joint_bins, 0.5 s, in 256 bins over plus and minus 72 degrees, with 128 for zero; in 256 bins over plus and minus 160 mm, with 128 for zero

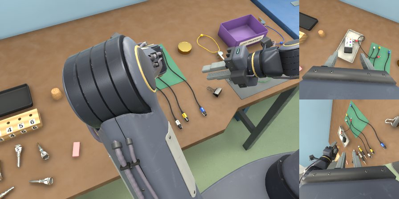R joints 65 33 83 139 65 -22 152, 422 -105 198, 64 49 -60, -43 -42 -80, 21. L joints -15 42 5 101 -93 37 -76, 600 101 140, 66 12 -74, 22 -97 4, 70. Torso joints 488. Camera 91 292 761, 49 -29 -82, -50 -87 2

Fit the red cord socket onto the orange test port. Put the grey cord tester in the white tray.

done
